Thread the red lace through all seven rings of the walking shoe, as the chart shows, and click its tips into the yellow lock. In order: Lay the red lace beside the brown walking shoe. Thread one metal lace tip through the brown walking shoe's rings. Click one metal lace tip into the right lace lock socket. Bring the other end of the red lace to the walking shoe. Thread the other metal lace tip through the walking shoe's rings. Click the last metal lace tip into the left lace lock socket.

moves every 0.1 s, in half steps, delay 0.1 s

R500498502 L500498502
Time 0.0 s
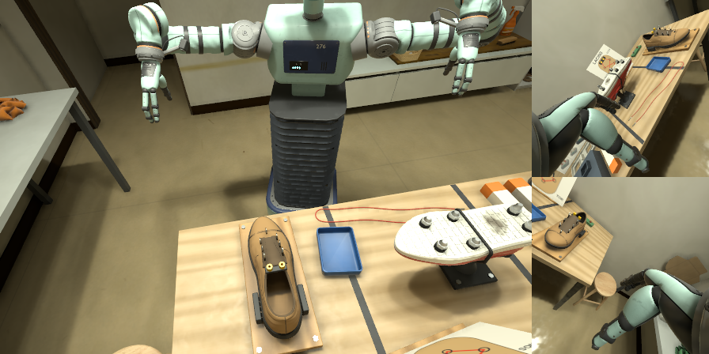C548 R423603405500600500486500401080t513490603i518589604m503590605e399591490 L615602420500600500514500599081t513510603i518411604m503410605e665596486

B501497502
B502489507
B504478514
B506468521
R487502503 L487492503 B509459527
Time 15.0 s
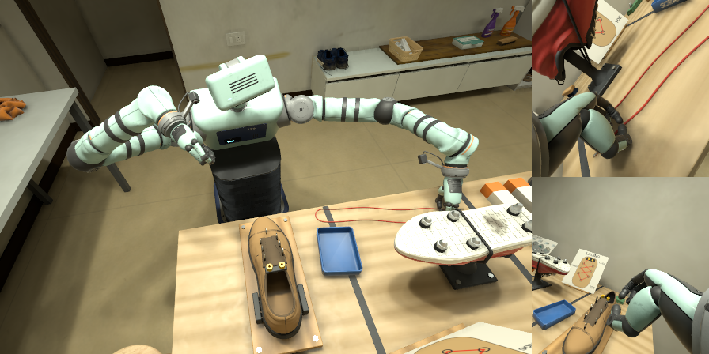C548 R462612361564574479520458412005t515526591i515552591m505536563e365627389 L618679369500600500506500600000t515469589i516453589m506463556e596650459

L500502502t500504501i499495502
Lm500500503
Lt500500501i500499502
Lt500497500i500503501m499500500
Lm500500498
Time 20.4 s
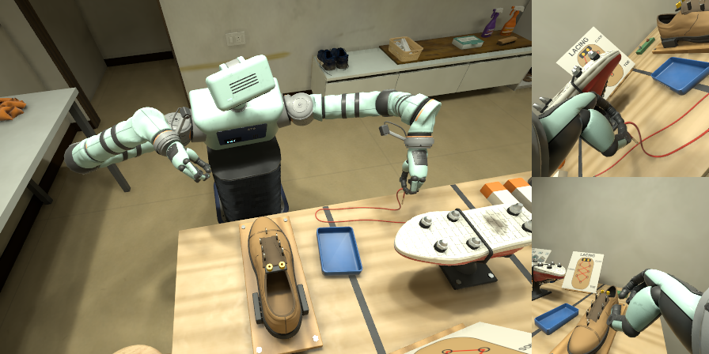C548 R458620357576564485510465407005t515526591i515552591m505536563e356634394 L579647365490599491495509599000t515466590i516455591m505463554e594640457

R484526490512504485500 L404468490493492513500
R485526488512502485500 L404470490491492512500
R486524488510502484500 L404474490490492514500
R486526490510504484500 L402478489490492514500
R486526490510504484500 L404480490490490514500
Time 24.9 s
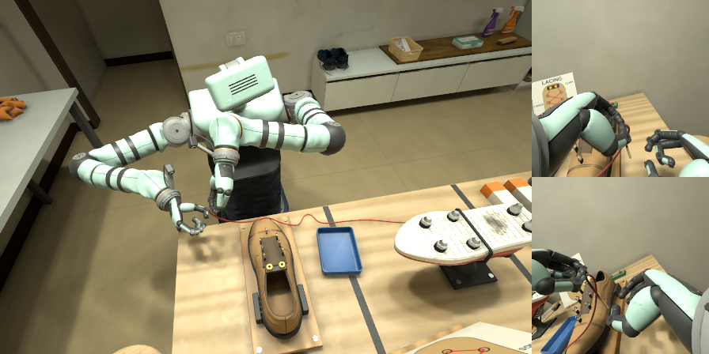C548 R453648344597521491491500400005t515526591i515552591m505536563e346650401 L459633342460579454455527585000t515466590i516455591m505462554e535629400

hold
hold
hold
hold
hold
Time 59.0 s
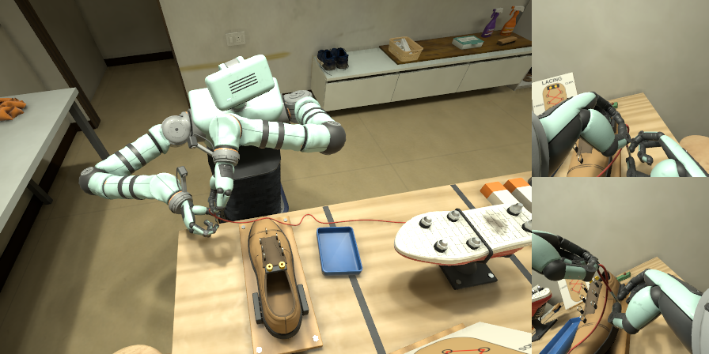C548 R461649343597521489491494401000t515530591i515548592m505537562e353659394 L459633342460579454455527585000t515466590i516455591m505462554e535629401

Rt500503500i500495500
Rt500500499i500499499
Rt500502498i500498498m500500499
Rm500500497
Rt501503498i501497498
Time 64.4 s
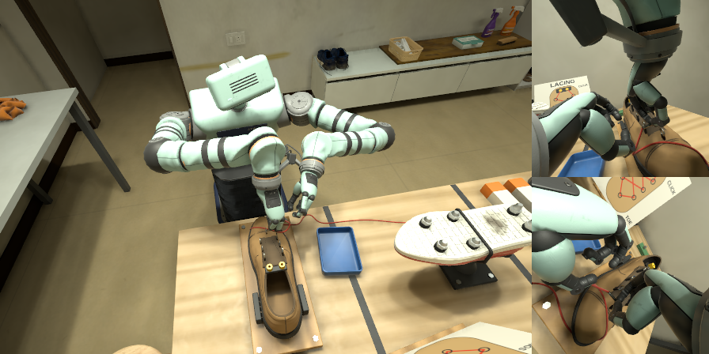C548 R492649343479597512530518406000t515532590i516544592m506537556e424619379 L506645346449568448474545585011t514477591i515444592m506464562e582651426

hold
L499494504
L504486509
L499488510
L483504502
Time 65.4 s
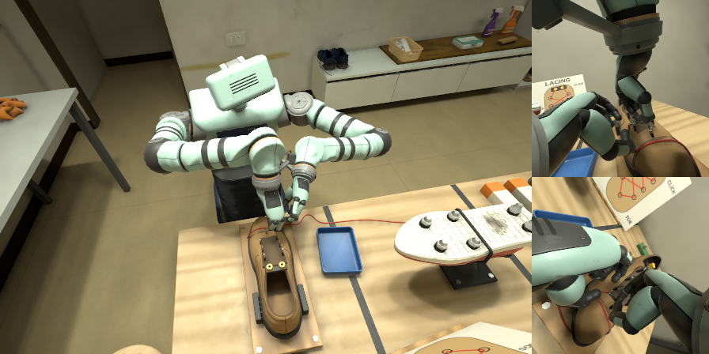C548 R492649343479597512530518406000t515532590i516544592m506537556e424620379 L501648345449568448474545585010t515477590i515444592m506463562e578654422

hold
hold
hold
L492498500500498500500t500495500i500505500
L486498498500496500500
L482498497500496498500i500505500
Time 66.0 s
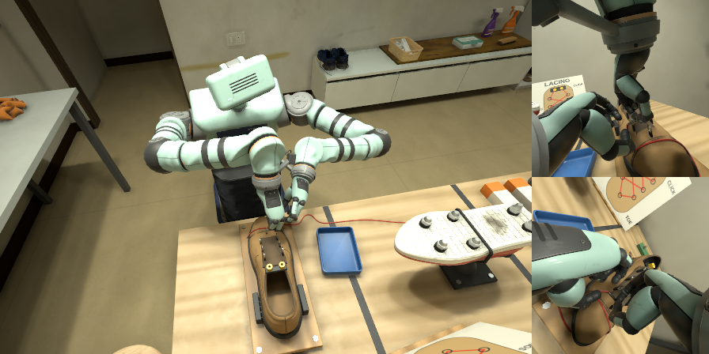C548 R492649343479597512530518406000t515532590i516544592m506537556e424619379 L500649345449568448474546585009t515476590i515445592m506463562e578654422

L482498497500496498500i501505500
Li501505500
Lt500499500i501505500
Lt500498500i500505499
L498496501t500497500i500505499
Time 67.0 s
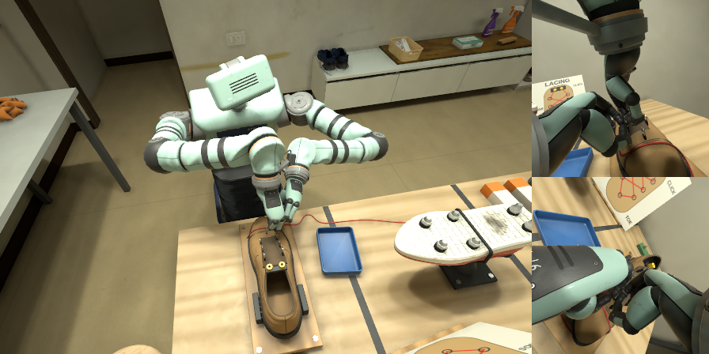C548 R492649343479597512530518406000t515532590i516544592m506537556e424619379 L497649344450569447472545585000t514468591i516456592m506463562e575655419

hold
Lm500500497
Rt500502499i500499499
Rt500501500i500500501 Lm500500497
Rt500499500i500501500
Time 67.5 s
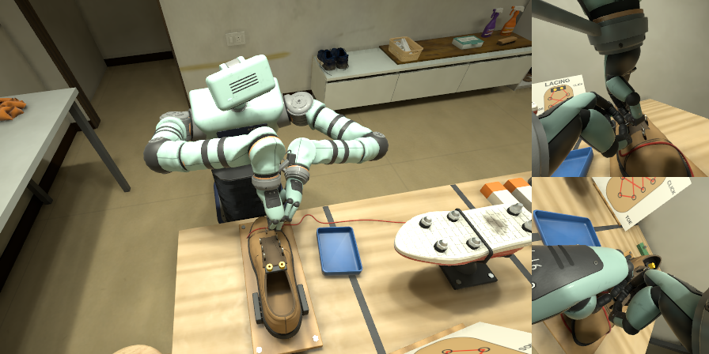C548 R492649343479597512530518406000t515532590i516544591m506537556e424619379 L497649344450569447472545585000t515468590i516456592m506463558e575655419

Rt500498500i500502500
Rt500497499i500503499
Rt500497500i499503500
Rt500494500i499507500m500500503
Rm500500504
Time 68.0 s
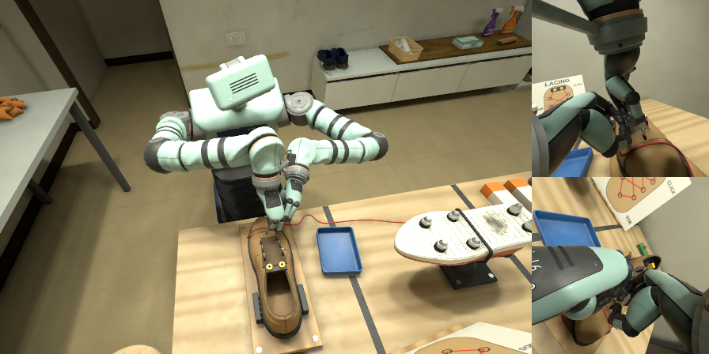C548 R492649343479597512530518406001t515528590i515547592m505537556e424619379 L497649344450569447472545585000t515468590i516457592m506463556e575655419

Rt500498500m500500504
Rt500501500m500499503
Ri500501500m500500503
hold
R498490501499500498500
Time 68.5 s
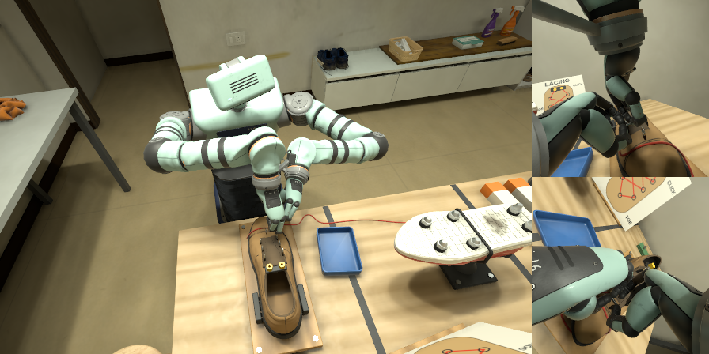C548 R492649343479597512530518406006t515526590i515553592m506536561e424619379 L497649344450569447472545585000t515468590i516457592m506463556e575655419

R498478500497500495500
R491476496494498482500
R477484494489496464500
R465492493485496455500 L497498514506500500500
R463494492483496452500 L497498536513500497500
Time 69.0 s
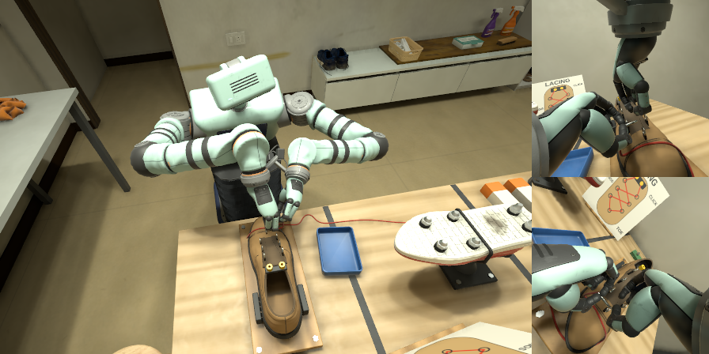C548 R490646342498600505534505406006t515526590i515553592m506537562e415621377 L497649344450569447472545585000t515468590i516457592m506463556e575655419

R465494493484494450500 L497496553517500496500
R467494493486494451500 L497500559521502497500e511466513
R467496492486494451500 L494506563524502496500
R468500490483494452500 L492516564526502494500
R467500492483494452500 L491522566526504494500
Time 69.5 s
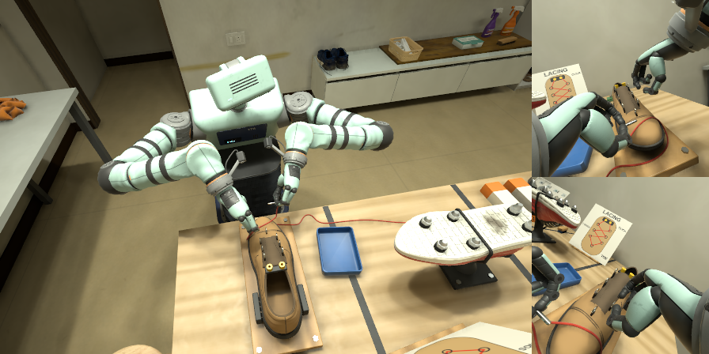C548 R482645338544589490534473410006t515526590i515553592m506537562e388635375 L496651360452579461474529592000t515468590i516457592m506463556e578647422

R467500492484494450500 L498522565528504495500
R475498494487496462500 L504518563528502495500
R488500499494498482500 L512516559528502495500
L529506547521502497500
R502498500 L551486527511502499500
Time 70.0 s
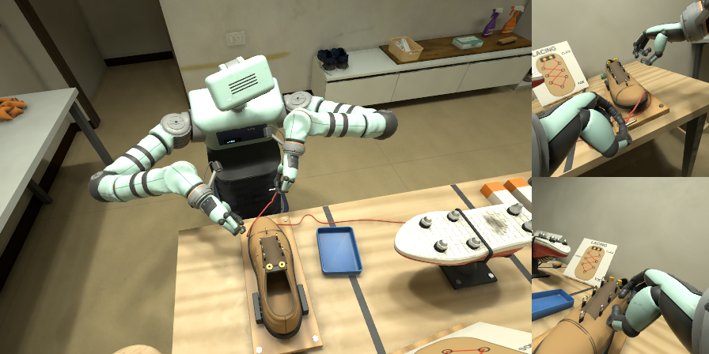C548 R477644337569570483526454415006t515526590i515553592m506537562e372649379 L498657377455588483477507597000t515468590i516457592m506463556e581640427

L561470513
L559464505
L554460497
R500498502 L550454490
L546448483
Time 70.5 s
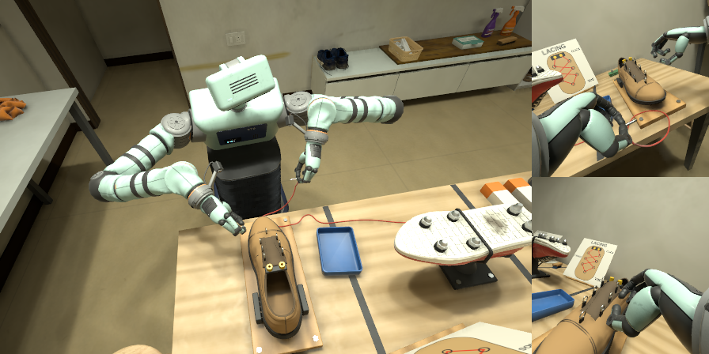C548 R477644336569570483525454415006t515526590i515553592m506537562e372649379 L514649378455588485478505597000t515468590i516457592m506463556e589636442

L544446482
L534460488
L516480496
hold
L498496501
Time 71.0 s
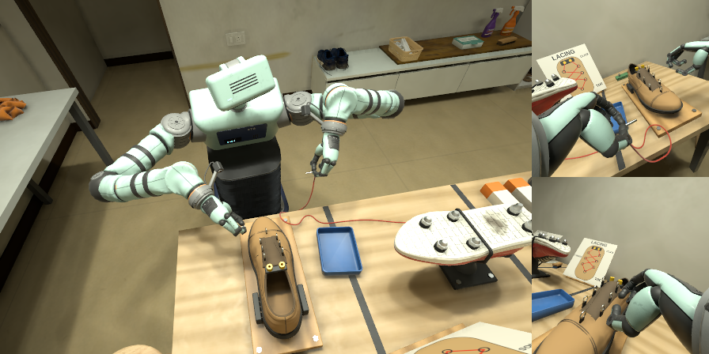C548 R477644336569570483525454415006t515526590i515553592m506537562e372649379 L522639375455588486478504597000t515468590i516457592m506463556e590634446

hold
hold
Lt500498499
hold
hold
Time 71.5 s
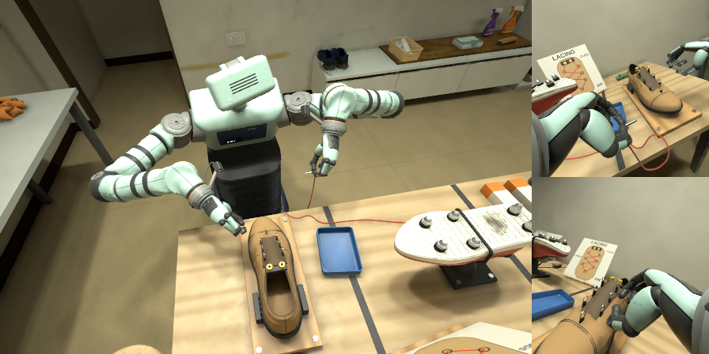C548 R477644336569570483525454415006t515526590i515553592m506537562e372649379 L522639375455588486478505597000t515469590i516457592m506463556e590634446

Lm500500501
hold
hold
hold
hold
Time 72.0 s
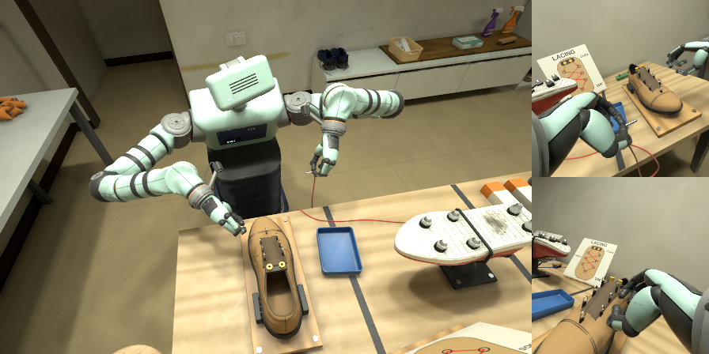C548 R477644336569570483525454415006t515526590i515553592m506537562e372649379 L522639375455588486478505597000t515469590i516457592m506463557e590634446

hold
hold
hold
hold
hold
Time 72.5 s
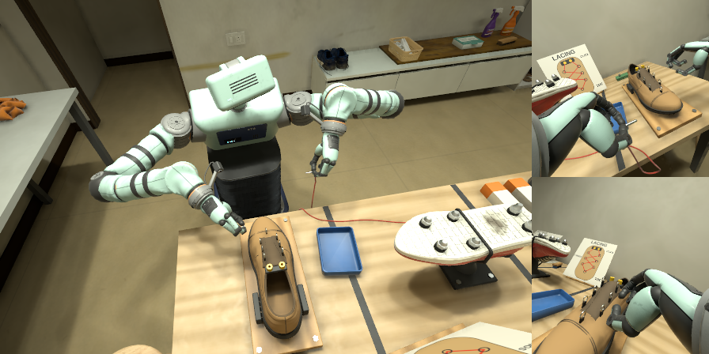C548 R477644336569570483525454415006t515526590i515553592m506537562e372649379 L522639375455588486478505597000t515469590i516457592m506463557e590634446

hold
hold
hold
hold
hold
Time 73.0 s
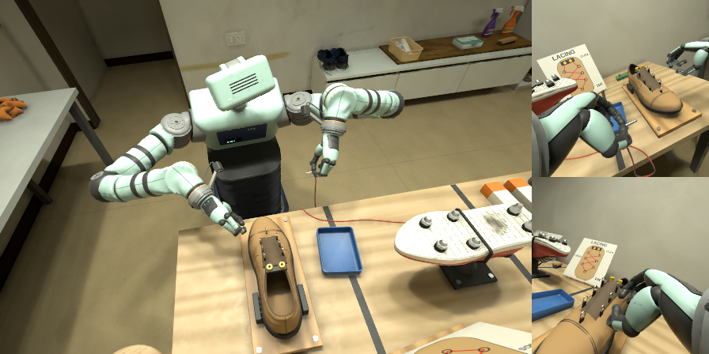C548 R477644336569570483525454415006t515526590i515553592m506537562e372649379 L522639375455588486478505597000t515469590i516457592m506463557e590634446

hold
hold
hold
hold
hold
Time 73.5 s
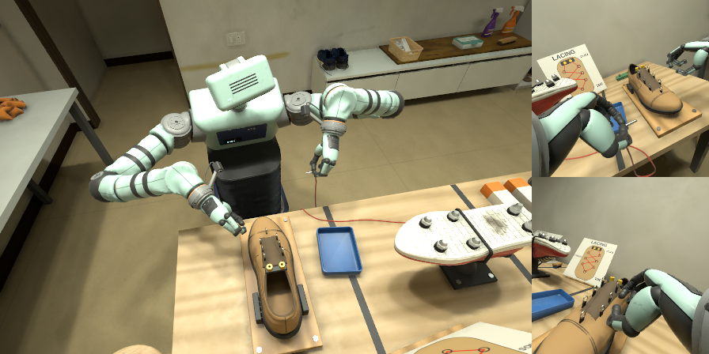C548 R477644336569570483525454415006t515526590i515553592m506537562e372649379 L522639375455588486478505597000t515469590i516457592m506463557e590634446

hold
hold
hold
hold
hold
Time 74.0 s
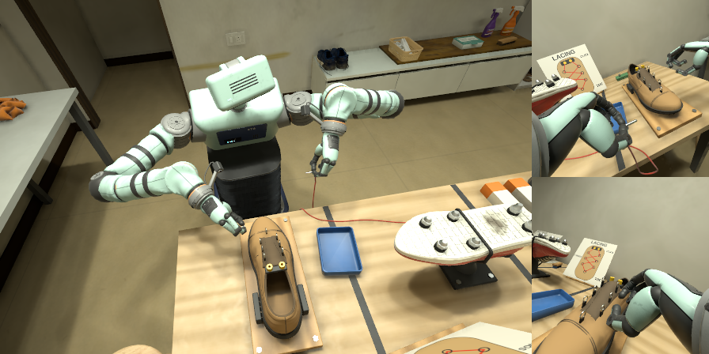C548 R477644336569570483525454415006t515526590i515553592m506537562e372649379 L522639375455588486478505597000t515469590i516457592m506463557e590634446

hold
hold
hold
hold
hold
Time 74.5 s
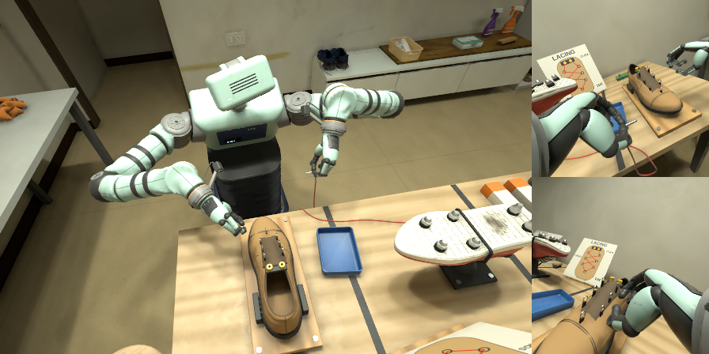C548 R477644336569570483525454415006t515526590i515553592m506537562e372649379 L522639375455588486478505597000t515469590i516457592m506463557e590634446

L498464483496500501500
L497432464494498500500
L494424457494498500500
L495424455491500502500
L492428452489500501500
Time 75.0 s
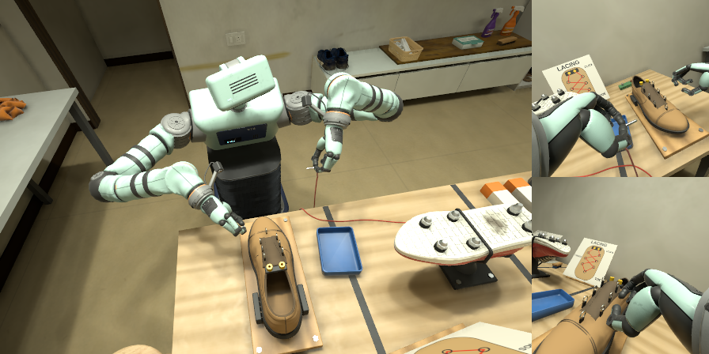C548 R477644336569570483525455415006t515526590i515553592m506537562e372649379 L521626367454587482477508597000t515469590i516457592m506463557e586631438

L489434448489498501500
L486440441487498501500t500497499
L483450436487498503500m500500499
L483480436484496504500
R501498502 L482512440483496504500
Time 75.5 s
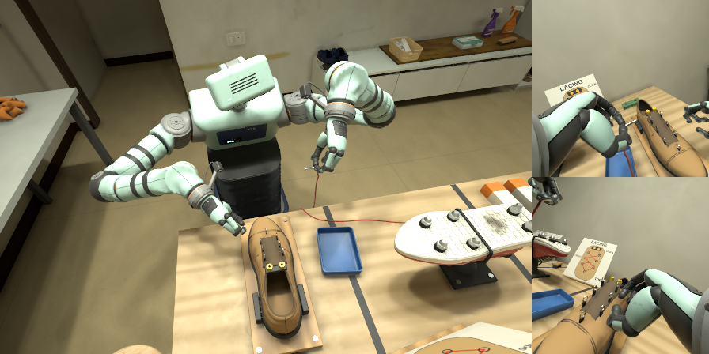C548 R477644336569570483525454415006t515526590i515553592m506537562e372649379 L518611350453584474476517596000t515469590i516457592m506463557e575626425

R509506504 L486542457483498504500
R517512506 L489564479481498503500
R521516507 L491578496481498503500
R521516507 L489582503480498505500
R519516507 L486582507482498506500
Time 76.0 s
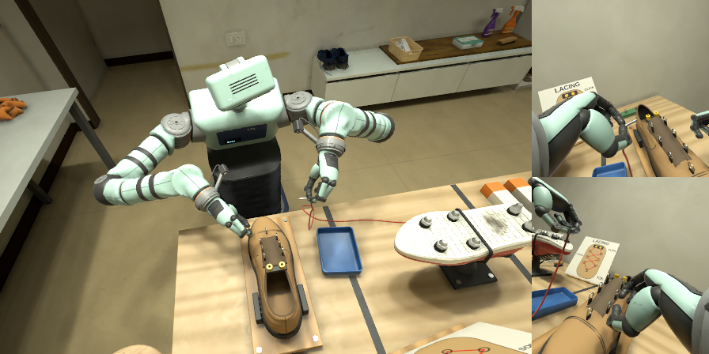C548 R481648337569570483525455415006t515526590i515553592m506537562e375651378 L515627341451577459473532591000t515469590i516457592m506463556e576638422

R517516506 L482580508484498504500
R513512505 L477576509487498503500
R507508504 L473572510487500503500
R505506503500498500500 L469564507489500501500
R505506503 L467552502494500500500
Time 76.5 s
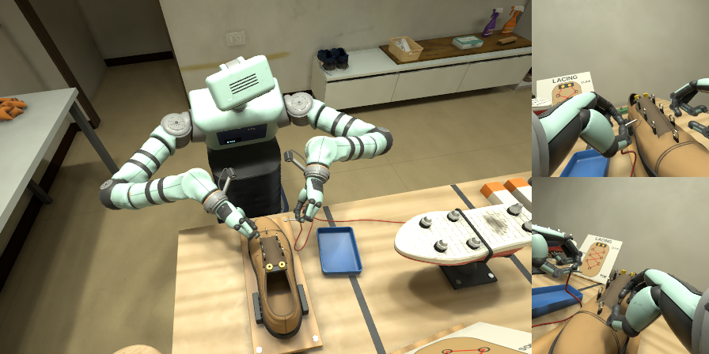C548 R485652338569570483526454415006t515526590i515553592m506537562e378655377 L509649342449568448471544585000t515469590i516457592m506463556e581655425

R505506503 L462536496496500501500
R505506503 L461520492
L465510493
L472506495i500502499
R500500502 L486502497
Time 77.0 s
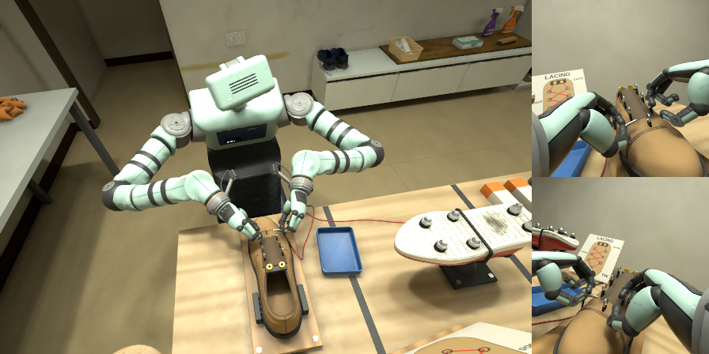C548 R486654338569570484526454415006t515526590i515553591m506537562e379656376 L499657341449567446470546584000t515469590i516457592m506463556e575665420

Lm500500501
L500496502
hold
hold
Ri499500501
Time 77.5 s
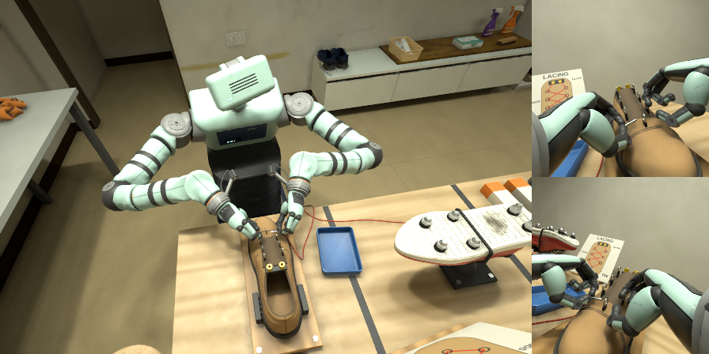C548 R486654338569570484526454415006t515526590i515553591m506537562e379657376 L498657340449567446470546584000t515469590i516457592m506464557e574665419

hold
L502496500
hold
hold
L500498502
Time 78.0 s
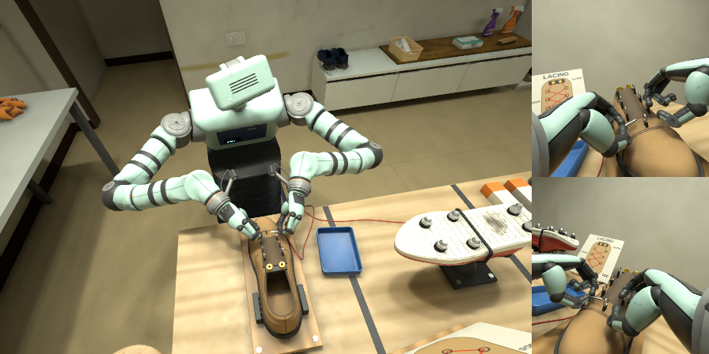C548 R486654338569570484526454415006t515526590i515553592m506537562e379657376 L498657340449567446470546584000t515468590i516457592m506463557e574665419

hold
L500496502500502500500
R499500504502502500500i500499500 L497494503500512500500
R499502506 L497492503500522502500
Ri500499499 L497490505500528502500
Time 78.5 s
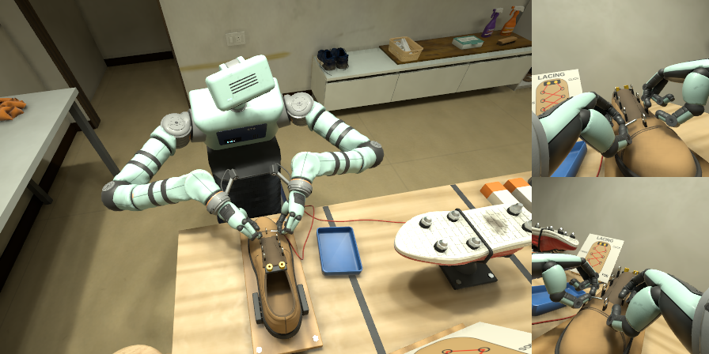C548 R486654339569570483526455415006t515526590i515553592m506537562e379656376 L498657340446567449476545586000t515468590i516457592m506463557e574665419

R501502504 L495488505500528502500
R503502505 L495488505499528504500
R503502503 L495490505499528504500
R506504501 L495492505500526502500
R506504501 L493492502500524502500
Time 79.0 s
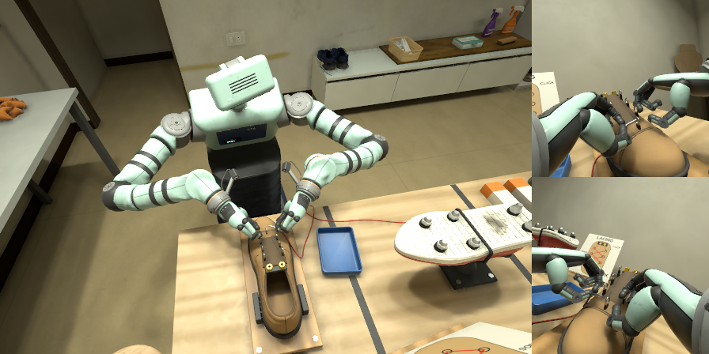C548 R486654339569570483525454415006t515526590i515553591m506537562e379657376 L496654342433565465498546589000t515468590i516457592m506463557e578661423

R506506500 L490492499500514502500
R506506500i499500501 L483494496
R504506499 L477498494
R502504499i499501501 L479498495
L486496498
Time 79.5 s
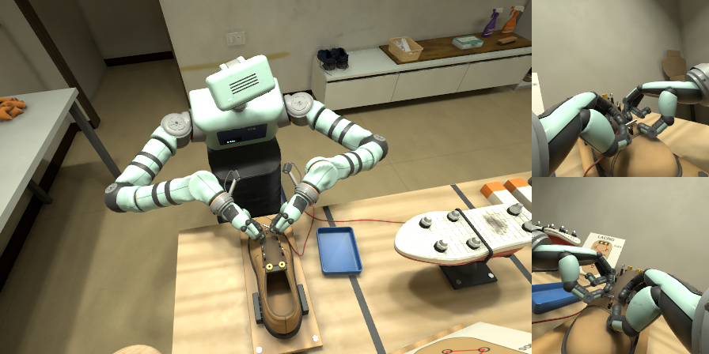C548 R488656339569570484526455415005t515526590i515552592m506537562e380658376 L492654341429564471505546589000t515468590i516457592m506464557e577660421

Ri499501500
hold
hold
R491494502492500490500 L506498500t501498499i501503498
R483488504482500481500m499499501 L513496499500498498500i501504498m500500499
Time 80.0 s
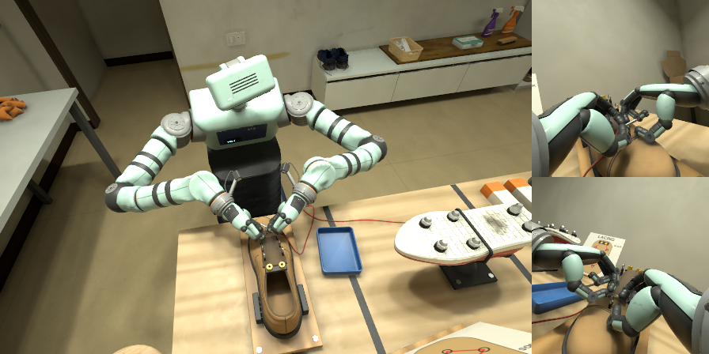C548 R488656339570570483525454415006t515526590i515553592m506537562e381658376 L491653341429564471505546589000t515468590i516457592m506463557e576660420

R478486505479498478500 L514498503502482490500
R478488505479498478500 L512500509504464483500i500503498
R486490505487500486500i500500499 L512500511503454480500
R497494505495500495500i500499500m500501499 L510500509504452478500e477478476
L504504507504452476500i501503498
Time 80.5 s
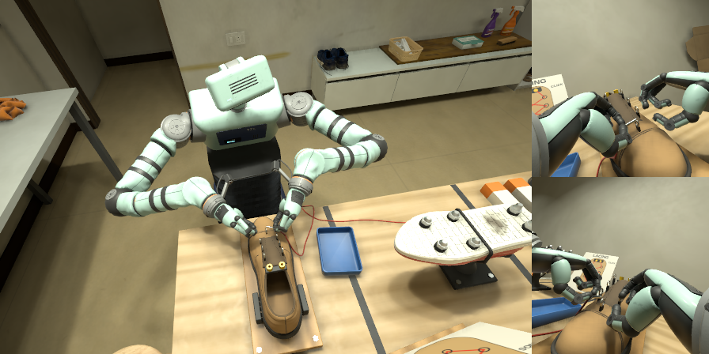C548 R484653339579555474518438423006t515526590i515553592m505536563e375668379 L495654341445572458489544589000t515468590i516457592m506464556e576658419

L496506507504454478500
L495502505502472486500
hold
L501496504500498498500t500498499
hold
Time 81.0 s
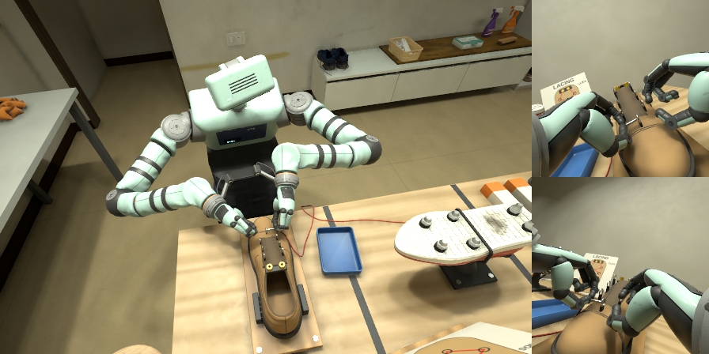C548 R484653339580554474517438424006t515526590i515553592m505537562e375668380 L496656341471579446469545584000t515468590i517457592m506464556e568653413

L500498502m500500501
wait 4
R501496502
hold
hold
hold
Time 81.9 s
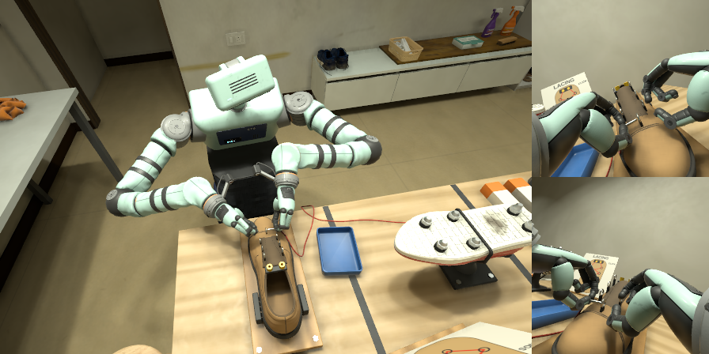C548 R484653339580554474517438424006t515526590i515553592m505537562e375668379 L496656341471579446469545584000t515468590i517457592m506464557e568653412

Re495478497
R501498504e486446497
Re486432498
Re489430501
R500496502e496434501
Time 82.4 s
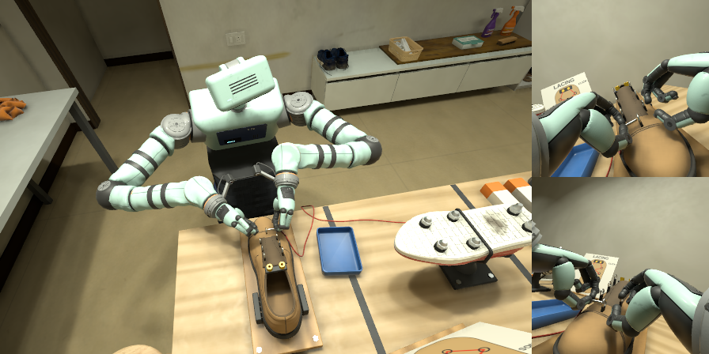C548 R484653340580554474517437424006t515526590i515553592m505537562e373658379 L496656341471579446469545584000t515468590i517457592m506464557e568653412

Re500436502
Re499440504
Re503458503
hold
hold
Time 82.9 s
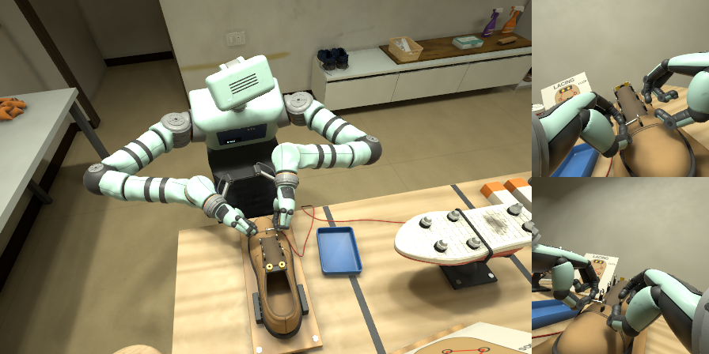C548 R484653340580554474517437424006t515526590i515553592m505537562e372642380 L496656341471579446469545584000t515468590i517457592m506464557e568653412

hold
hold
R507500504502498492500 L497492505503484488500
R514502503503496486500 L494488507507470479500
R512504501503496488500 L487490503504478483500
R513502499502498492500 L484494500
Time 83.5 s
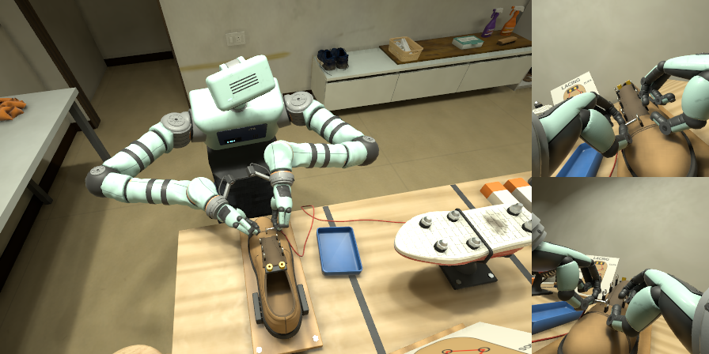C548 R486654340583550476515438423006t515526590i515553592m505537562e373645379 L496655342483582446464546581000t515468590i517457592m506464557e563650409

R516502502 L484496498
R514504502t500500501 L486496497
R510504501 L490496499
Rt499498502 L498498501
hold
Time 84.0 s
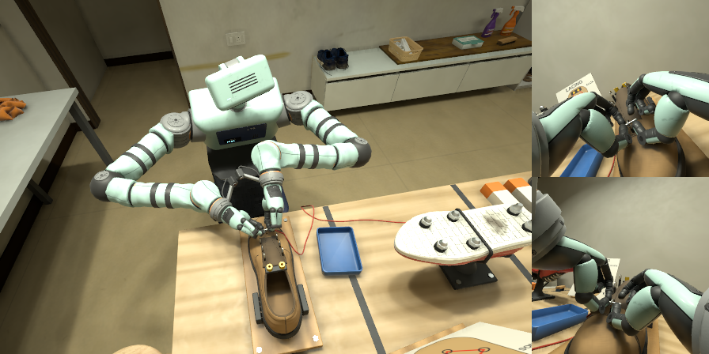C548 R488654340585548477514438422004t516528590i515553592m505537562e375647378 L492655341488583446463547580000t515468590i517457592m506464557e558649405

Rt498496501
Rt497496501
Rt497495501
hold
Rt496495502
Rt496494502
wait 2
Rt496494501 L503496503498506508500
